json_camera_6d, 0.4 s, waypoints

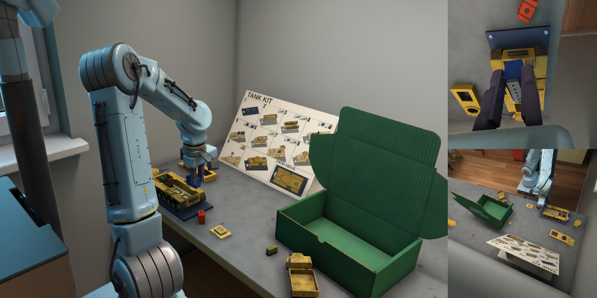R -85 91 1107, -1 91 41, -64 31 -70, 19. Camera 663, 1 -91 -41
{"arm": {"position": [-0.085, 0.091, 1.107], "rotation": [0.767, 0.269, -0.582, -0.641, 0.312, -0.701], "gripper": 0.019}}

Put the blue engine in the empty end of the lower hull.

{"arm": {"position": [-0.110, 0.118, 1.151], "rotation": [0.685, 0.312, -0.659, -0.729, 0.278, -0.626], "gripper": 0.016}}
